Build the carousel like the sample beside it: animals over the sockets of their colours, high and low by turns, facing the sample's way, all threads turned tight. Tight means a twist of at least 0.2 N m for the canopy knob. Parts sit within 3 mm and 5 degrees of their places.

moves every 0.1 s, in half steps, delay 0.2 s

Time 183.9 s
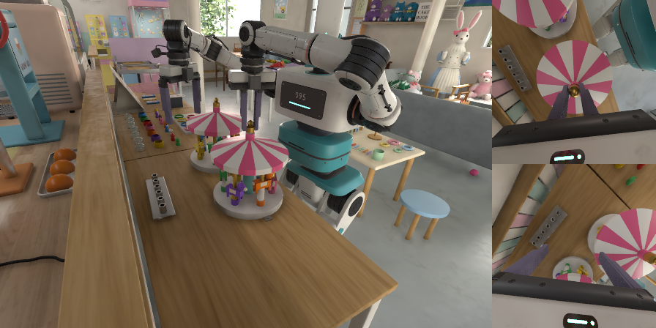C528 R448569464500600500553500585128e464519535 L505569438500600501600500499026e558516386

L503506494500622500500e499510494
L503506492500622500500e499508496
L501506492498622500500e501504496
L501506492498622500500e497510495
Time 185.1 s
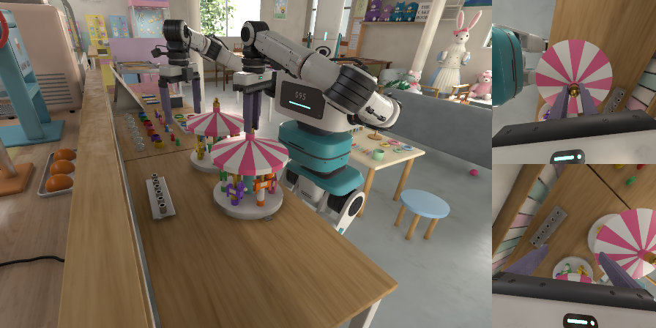C528 R448569464500600500553500585128e464519535 L506569437499600500439500421026e554525384

L500506498500500498514
hold
hold
hold
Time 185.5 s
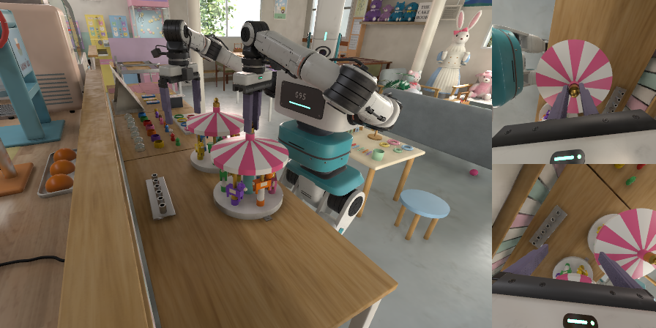C528 R448569464500600500553500585128e464519535 L506569437500600500439500421026e554525384

L498500498500492500500
L498498498500452502500
L500498500500408502500e518468503
L500500500500386500500e527446509
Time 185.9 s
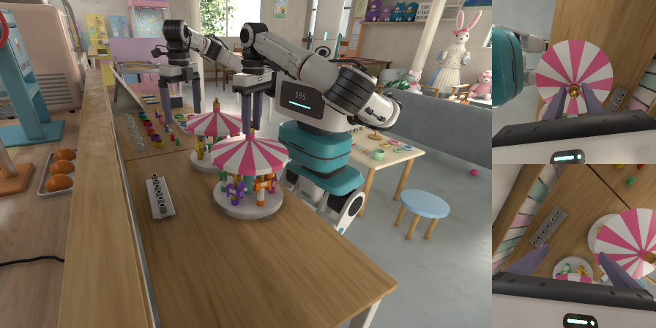C528 R448569464500600500553500585128e464519535 L506570436500600500444500417040e555525383

L500498500500380500500
L498498500500380500500e519462509
L498500500502380500500
L500500502502380500500
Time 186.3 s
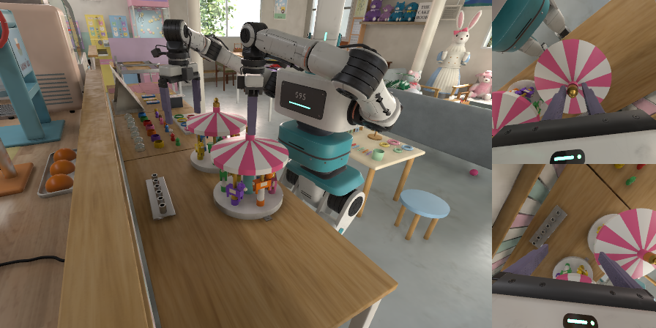C528 R448569464500600500553500585128e464519535 L506570437500600499525500403040e559515385

L500500502500382500500e520466513
L500500500500382500500
L500498500500382500500
L500500500500382500500
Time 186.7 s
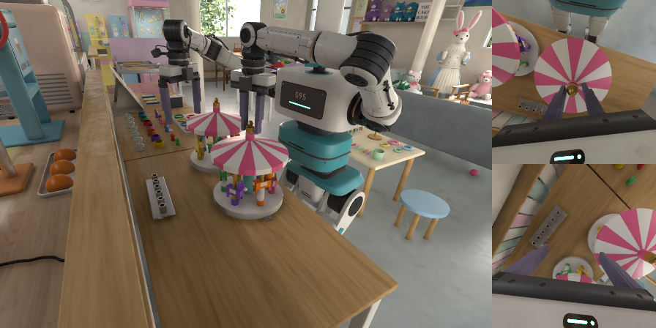C528 R448570464500600500553500585128e464519535 L506570436500600500591500458040e563508388

L498500502500380500500
L500498502500380500500
L500498500500382502500
L500500500500382502500e520466526
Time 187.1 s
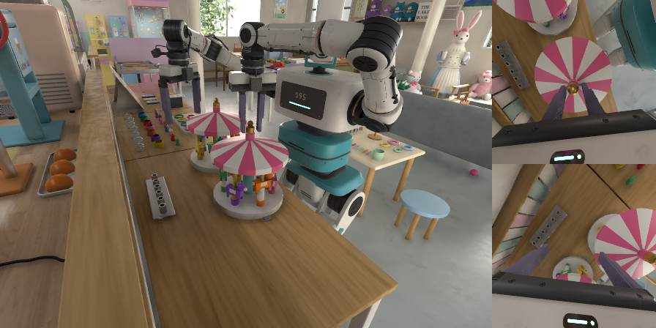C528 R448569464500600500553500585128e464519535 L505570437500600500589500545040e566502392

L500500500500382500500
L500500500500382500500e518464536
L500500500500380500500
L500500502500380500500
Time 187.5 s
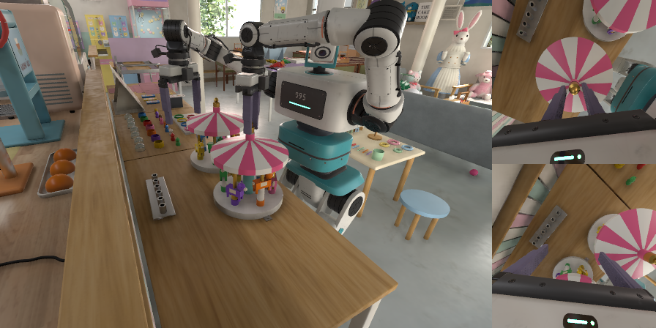C528 R448569464500600500553500585128e464519535 L505570437500600500521500598040e570495399

L498498502500382500500e517468543
L500498500500382500500
L500498500500382502500e510486524
L500500500500382500500e503498505
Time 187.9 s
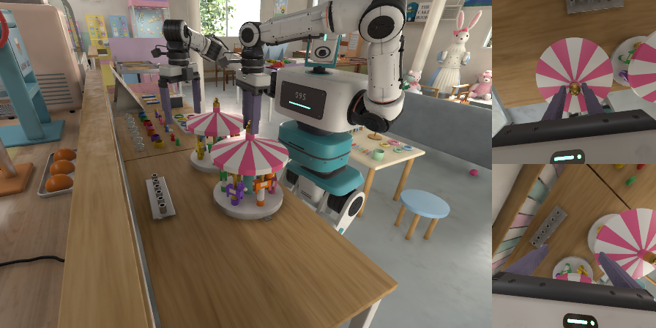C528 R448569464500600500553500585128e464519535 L505570437500600500437500578040e573488408

L498502500500382500500e498500502
L498500500500380500500e498500500
L500500502500380500500e502494511
L502500500500382500500
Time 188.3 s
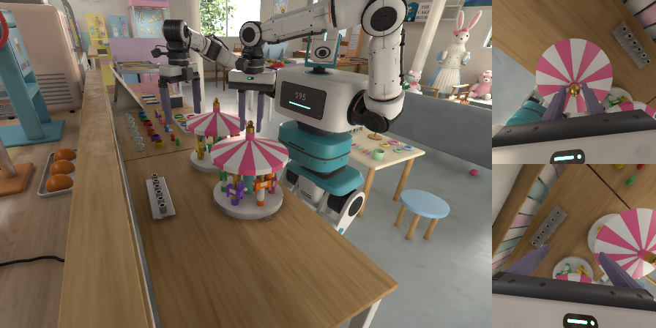C528 R448569464500600500553500585128e464519535 L505570437500600500400500500040e574487409

L500500500500390500460
L500498500500430500500
hold
hold
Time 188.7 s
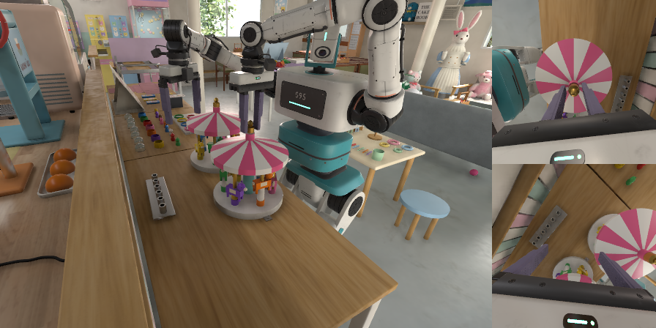C528 R448569464500600500553500585128e464519535 L505570437500600500432500427040e575484416

L500502500500500500500
hold
L498500500500508500500
L498500500500550500500
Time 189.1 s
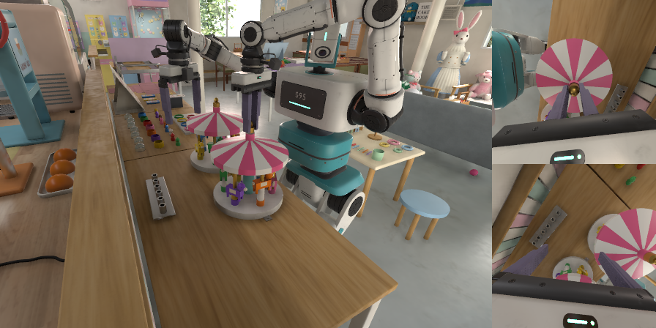C528 R448569464500600500553500585128e464519535 L505569437500600500436500424026e575484416

L498500500500594500500
L500502500500616500500
L500502500500620500500
L500500500500620500500
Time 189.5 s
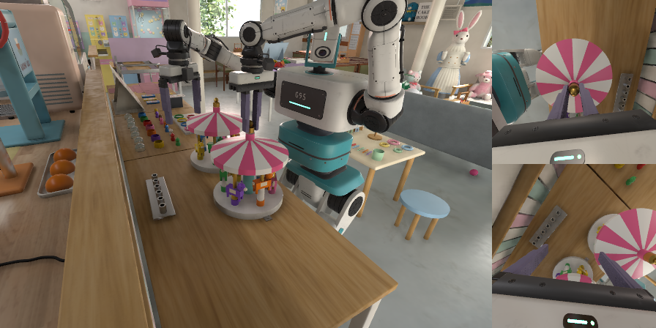C528 R448569464500600500553500585128e464519535 L505569437500600500408500461026e573488408

L500500500500620500500e485530459
L502500500500620500500
L502500500500620500500
L502500500500620498500
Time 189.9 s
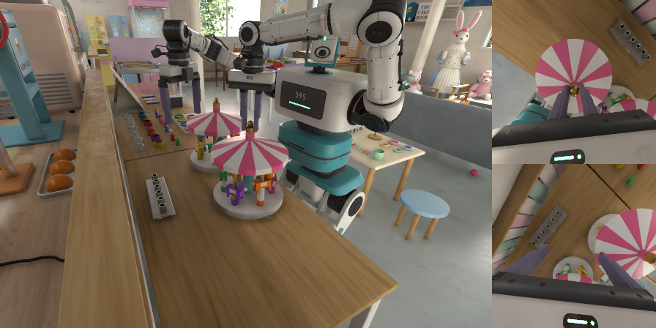C528 R448569464500600500553500585128e464519535 L505569437500600499412500548026e569495399

L502500500500618498500e482534473
L502500498500618498500
L504500499500620498500
L505500497500620498500e483532479
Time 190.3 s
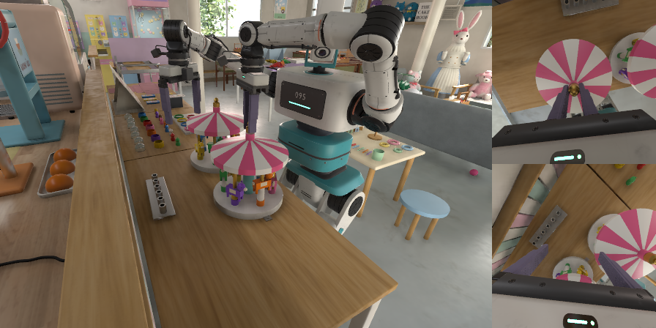C528 R448570464500600500553500585128e464519535 L505570437499600500483500598026e565502392

L503500496500620500500
L503500496498620500500
L503502496498620500500
L503502494498618500500e486528489
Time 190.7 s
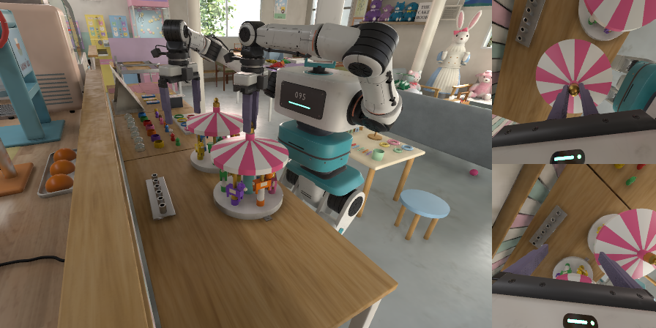C528 R448569464500600500553500585128e464519535 L505570438499600501567500575026e562510388

L503502494498618500500
L501502494498620500500
L501500494498620500500
L501500494498620500500e488522496
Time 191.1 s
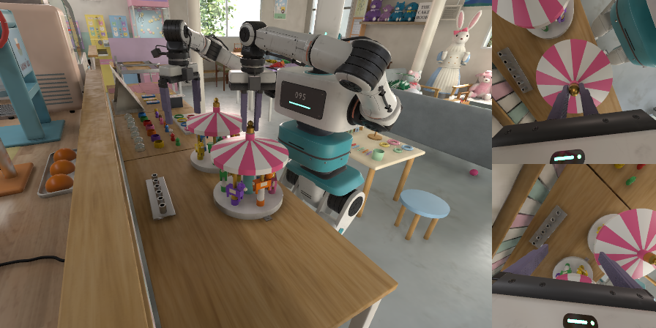C528 R448570464500600500553500585128e464519535 L505570438500600501600501495026e558517385

L499502494498620500500e498502500
L499502494498620502500e500500500
L499502496498618502500e502496500
L499502496498618500500
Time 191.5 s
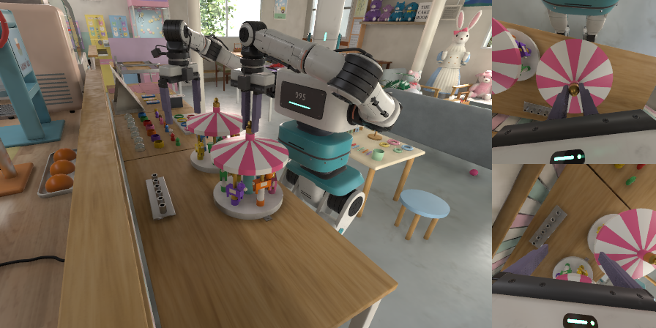C528 R448569464500600500553500585128e464519535 L505570438500600501558501418026e557520385

L499502496498620500500e490518498
L499502496498620500500
L498502498498612500500
L498500498500570502500
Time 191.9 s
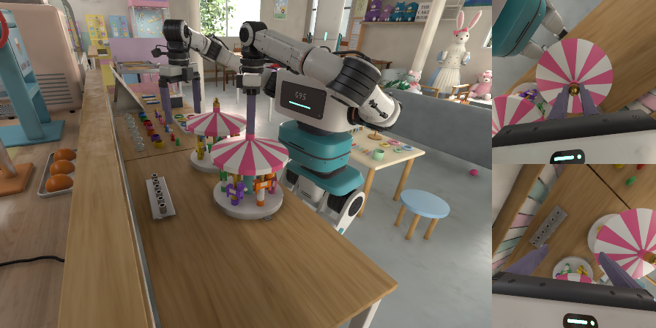C528 R448570464500600500553500585128e464519535 L505570437500600500473500404026e555523384

L498500498500526502500
hold
hold
L498500498498498500514
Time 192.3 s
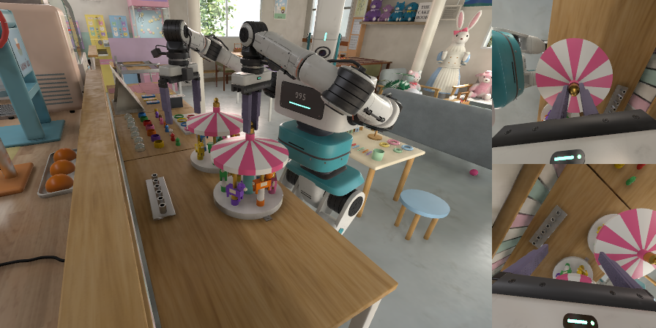C528 R448569464500600500553500585128e464519535 L505570437500600501435500424026e554526384

hold
hold
hold
hold
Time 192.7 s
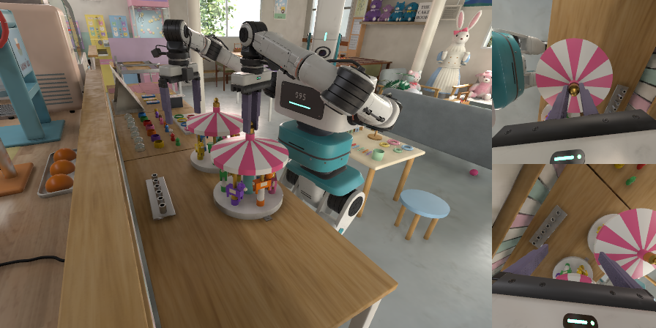C528 R448569464500600500553500585128e464519535 L505570437500600500435500424040e553526384

hold
L500502502500492500500
L500502502500450500500e508484501
L502500500500406500500
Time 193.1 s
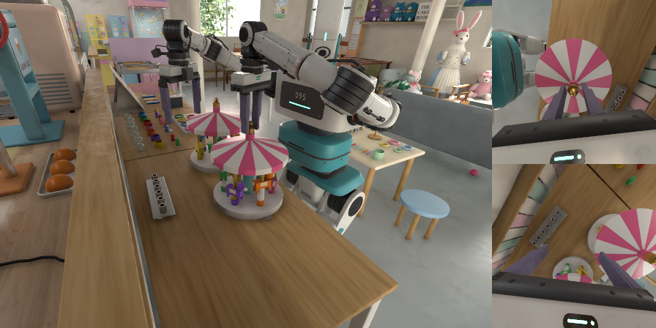C528 R448569464500600500553500585128e464519535 L505570437500600500437500422040e553526384

L502498500500384500500
L500500500500380500500e516472503
L498500500500380500500
L500500500500380500500e517470505
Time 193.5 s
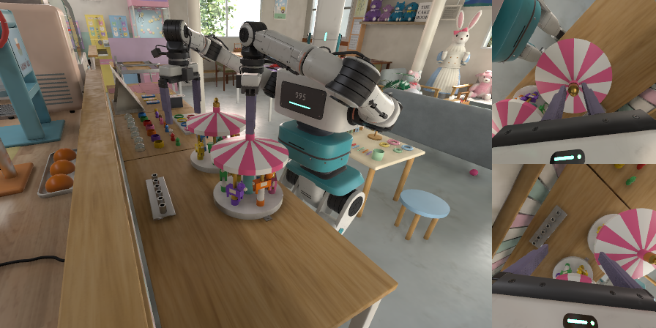C528 R448569464500600500553500585128e464519535 L505570437500600500511500401040e556520385

L500500500502380500500
L500498500502380502500e519468507
L500500500500380500500
L500500500500380500500e518466515
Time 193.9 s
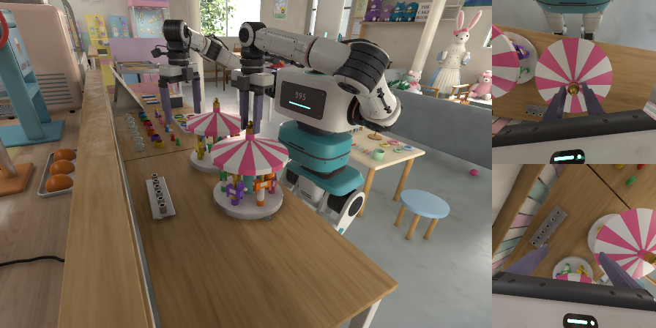C528 R448570464500600500553500585128e464519535 L505570437500600500585500447040e560513386

L500500500500382500500
L500498500500382500500
L500500500500380500500e519464519
L500500500500380500500
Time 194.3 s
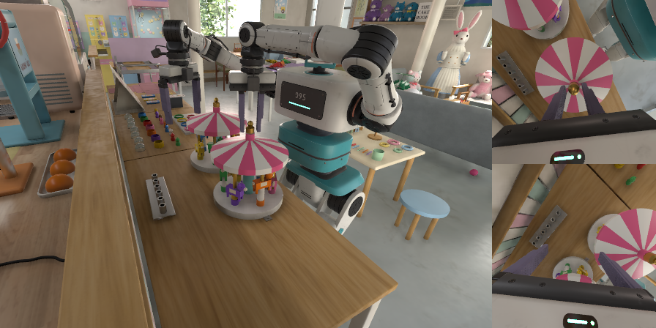C528 R448569464500600500553500585128e464519535 L505570437500600500595500532040e563506390

L500500500500380502500
L500500500500380502500e520466526
L500500500500382500500
L500500500500382500500e519464534
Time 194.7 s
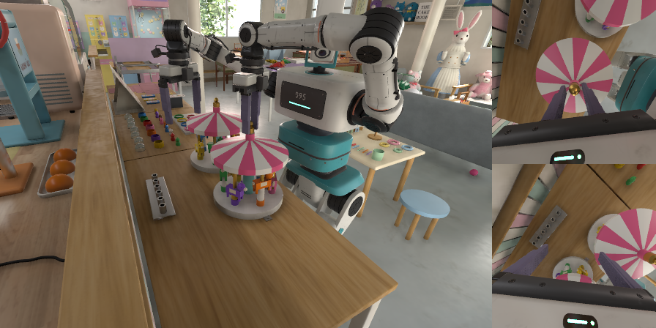C528 R448570464500600500553500585128e464519535 L505570437500600500533500594040e567499395

L500500500500380500500
L502500502500380500500
L500500500500380500500e519468544
L500500500500380500500
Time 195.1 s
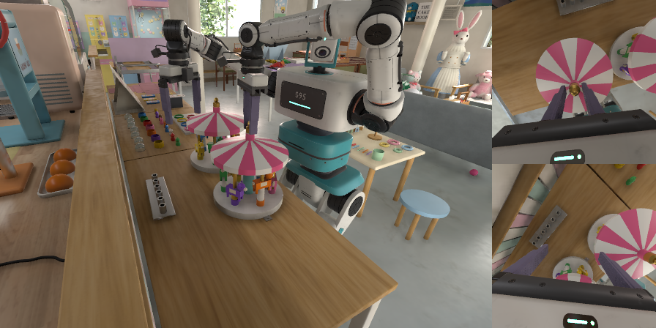C528 R448569464500600500553500585128e464519535 L505570437500600500447500585040e571492403

L500498500500382502500e511482530
L500500500500382500500e505494509
L500500500500380500500e500500502
L500500500500380500500e500500502
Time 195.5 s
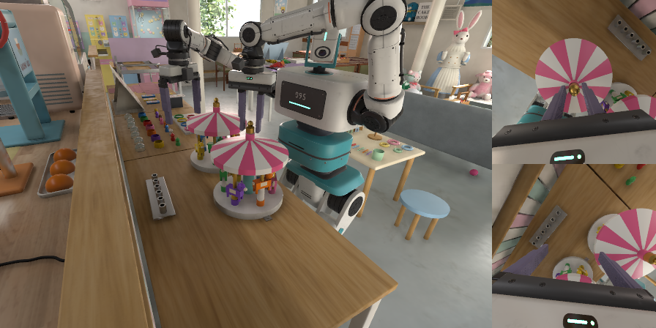C528 R448569464500600500553500585128e464519535 L505570437500600500401500512040e574487409

L500500500500382500500
L500500500500388500460
L500500500500430500500
L500500500500476500500
